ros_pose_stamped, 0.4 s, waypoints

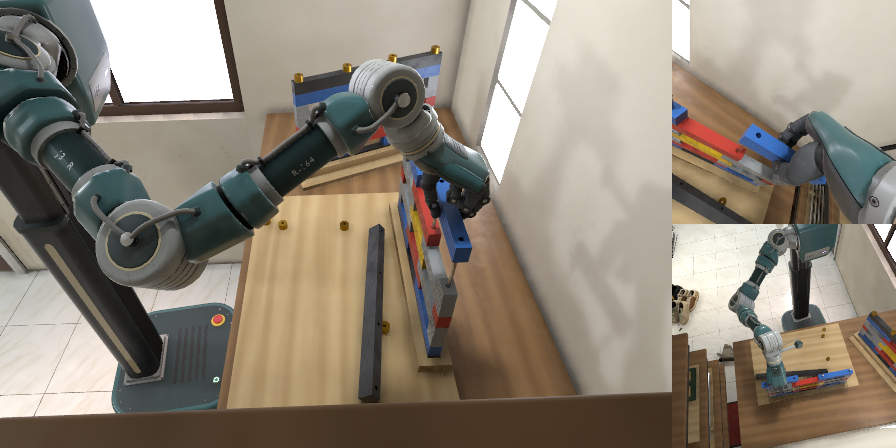R 652 -357 311, 0 -2 -100, 99 -17 1, 17, tips 15 30 124, 24 62 126, 7 63 125, -10 42 56, -22 42 51. Base. Camera 417 -797 743, 11 71 -70, 99 -17 -2
pose: {position: {x: 0.6524, y: -0.3573, z: 0.3111}, orientation: {x: 0.763, y: 0.646, z: -0.005, w: 0.009}}
gripper: {position: 0.0170}
thumb: {thumb_x: 0.0150, thumb_y: 0.0302, thumb_z: 0.1245}
index: {index_x: 0.0241, index_y: 0.0617, index_z: 0.1259}
middle: {middle_x: 0.0067, middle_y: 0.0625, middle_z: 0.1251}
ring: {ring_x: -0.0100, ring_y: 0.0422, ring_z: 0.0559}
little: {little_x: -0.0219, little_y: 0.0422, little_z: 0.0507}
base: {forward: 0.0000, left: 0.0000, turn_left: 0.000}

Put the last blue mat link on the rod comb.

pose: {position: {x: 0.6524, y: -0.3577, z: 0.2976}, orientation: {x: 0.763, y: 0.646, z: -0.005, w: 0.010}}
gripper: {position: 0.0024}
thumb: {thumb_x: 0.0180, thumb_y: 0.0482, thumb_z: 0.1185}
index: {index_x: 0.0222, index_y: 0.0519, index_z: 0.1229}
middle: {middle_x: 0.0061, middle_y: 0.0554, middle_z: 0.1222}
ring: {ring_x: -0.0101, ring_y: 0.0424, ring_z: 0.0558}
little: {little_x: -0.0216, little_y: 0.0422, little_z: 0.0505}
base: {forward: 0.0001, left: 0.0000, turn_left: 0.000}
